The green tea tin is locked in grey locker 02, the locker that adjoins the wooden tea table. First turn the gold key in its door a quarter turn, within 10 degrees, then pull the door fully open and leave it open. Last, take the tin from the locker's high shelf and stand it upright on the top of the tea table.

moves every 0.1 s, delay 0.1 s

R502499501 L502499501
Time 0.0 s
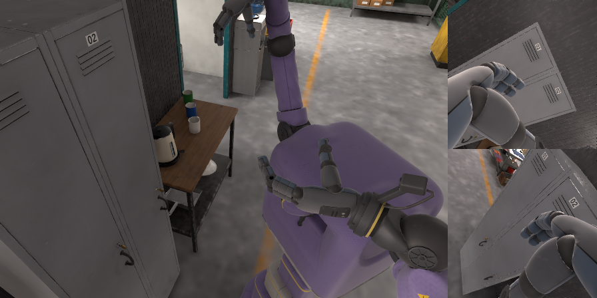C542 R512572446500600501410500456083t517489604i526592607m507592607e552592487 L533578334471483594594475524083t517511604i526408607m507408607e588647272

R502501500 L501501501
R501507500e500507499 L501507500e496510501
R501514501e499515498 L501514500e493518502
R501520500e498521499 L500520500e493524502
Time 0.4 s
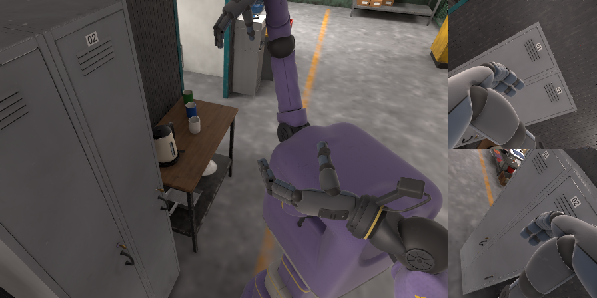C542 R512577446500600501410500456083t517489604i526592607m507592607e552596487 L533583334471483594594475524083t517511604i526408607m507408607e587652272

R500524500e499523503 L501524500e494527500
R501524500e499523503 L502524501e495527500
R502522501e499522502 L502522501e496524500
R502519501e499520500 L502519501e496521500
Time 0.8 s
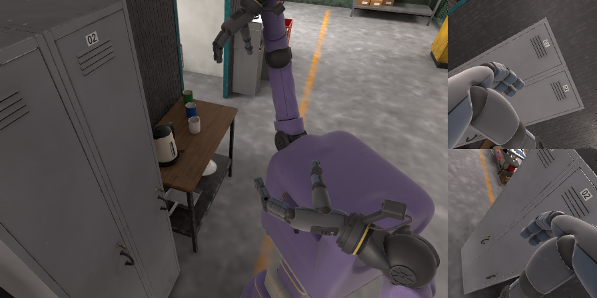C542 R512587445500600501410500456083t517489604i526592607m507592607e552606489 L532592334471483594594475524083t517511604i526408607m507408607e585663272

R502518501e498519498 L501518500e496520500
R501519500e498520498 L501518500e495521500
R501520500e499521499 L502520500e495522500
R502519501e499520499 L502519501e495521500
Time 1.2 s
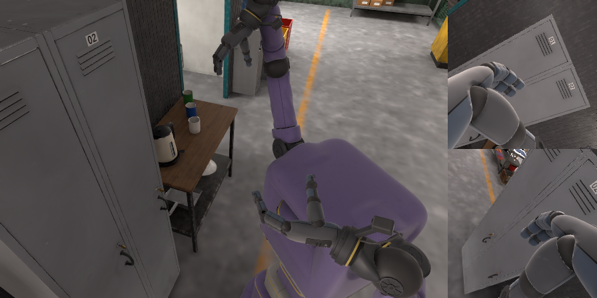C542 R511596445500600501410500456083t517489604i526592607m507592607e552615489 L532602334471483594594475524083t517511604i526408607m507408607e583673271

R503517501e499519498 L502517501e495519500
R503514501e499517494 L503513501e494516501
R503507501e500512493 L503507501e494510502
R503501501
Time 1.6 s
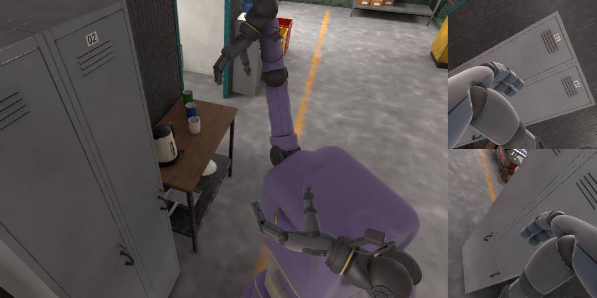C542 R512602446500600501410500456083t517489604i526592607m507592607e552622487 L533608334471483594594475524083t517511604i526408607m507408607e580679272

hold
L502499501
hold
hold
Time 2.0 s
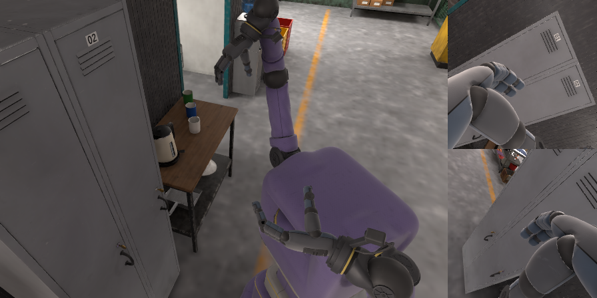C542 R512602446500600501410500456083t517489604i526592607m507592607e552622487 L533607334471483594594475524083t517511604i526408607m507408607e580679272

R498502500498500499500t500511501i500488500m500488500
R495504500496501498500
R492506501495501497500t500512501i500488500m500488500
R490508501494502496500t500512500i500489500m500489500
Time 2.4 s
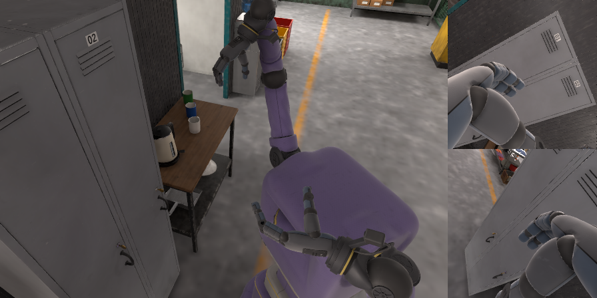C542 R510604446503600496410501457066t517500606i526581607m507581607e550624489 L533608334471483594594475524083t517511604i526408607m507408607e580679272

R486513501491502494500t500512500i500488500m500488500
R483517500488503492500t500503500i500499500m500499500
R481519500486504490500t500511499i500493499m500496499
R481520500485503489500t500502500i500498500
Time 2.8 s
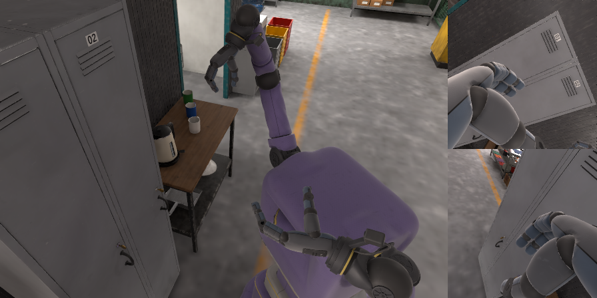C542 R502611445514597479408505461049t517509606i526574607m507574607e544629495 L533608334471483594594475524083t517511604i526408607m507408607e580679272

R483520500486503489500t501513499i500489498m500493499
R485520499487504489500t500500501i500497500m500497500
R486520498487504489500t500507500i500495500m500497500
R486520499486504489500t499496501i500501501m500501501
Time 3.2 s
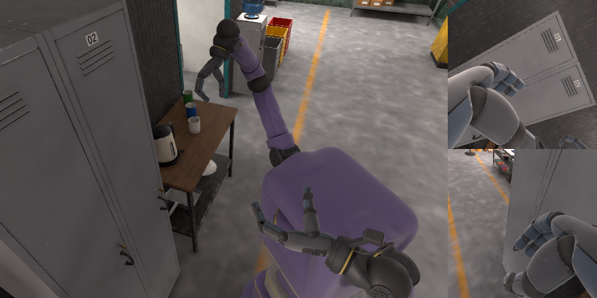C542 R495620444528586458408513464036t517515606i526567606m507567606e538638503 L533608334471483594594475524083t517511604i526408607m507408607e580679272

R487520499487504488500t500497500
R488520499487503488500
R490519499487503488500 L502499500
R490520499488504487500
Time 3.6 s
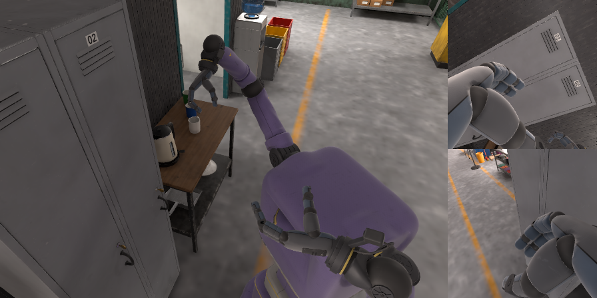C542 R489630443542567439410524465040t517513606i526568607m507568607e534649509 L533608334471483594594475524083t517511604i526408607m507408607e580679272

R490520499488504487500
R490520499488504487500
R491520499488503487500
R492519499488503487500
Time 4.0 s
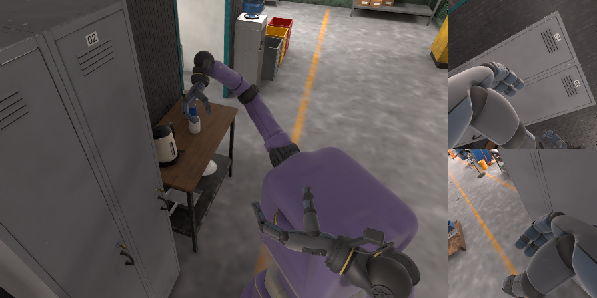C542 R485638442549548427413535464040t517513606i526568607m507568607e530660514 L533608334471483594594475524083t517511604i526408607m507408607e580679272

R492520500489504487500
R492520500489504487500
R493520500488504487500
R493520500488503487500
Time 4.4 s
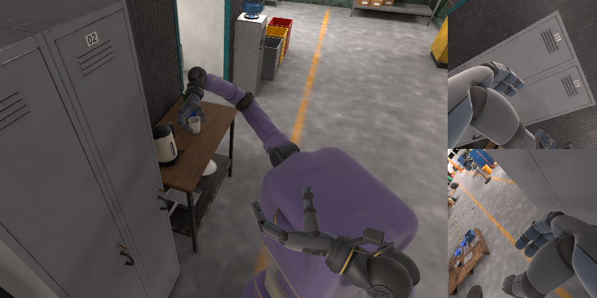C542 R480646441552524418419546462040t517512606i526568607m507568607e528673518 L533608334471483594594475524083t517511604i526408607m507408607e580679272

R493520500489503487500
R493521499489504487500
R494521499489504487500
R494521500489503486500
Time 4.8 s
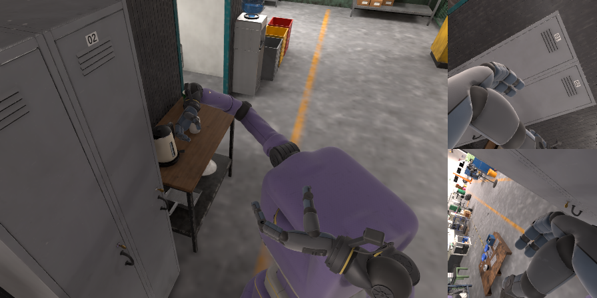C542 R476657441549495413429555457040t517512606i526568607m507568607e527687519 L533608334471483594594475524083t517511604i526408607m507408607e580679272

R494520500489503486500
R494521500489504487500
R495521500489504487500
R495521500488504487500e506527499
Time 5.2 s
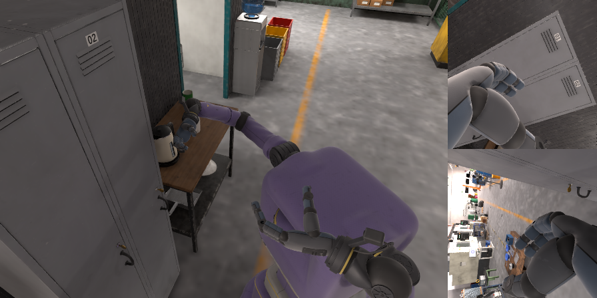C542 R472665441541470414439561450040t517512606i526568607m507568607e528702519 L533608334471483594594475524083t517511604i526408607m507408607e580679272

R495521500488504487500
R496521500489504486500
R496521500489504486500
R496521500489504487500
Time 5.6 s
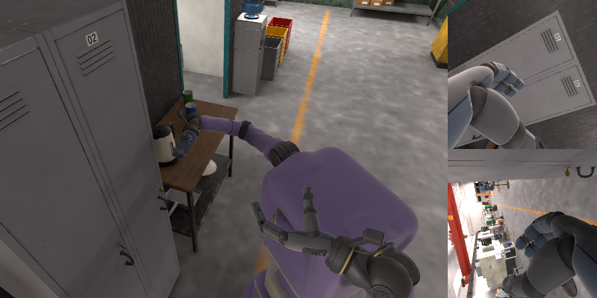C542 R469675441527448419449563442040t517512606i526568607m507568607e533714518 L533608334471483594594475524083t517511604i526408607m507408607e580679272

R496522500489505487500
R496521500489505487500
R497521500489504487500
R497521500489505487500
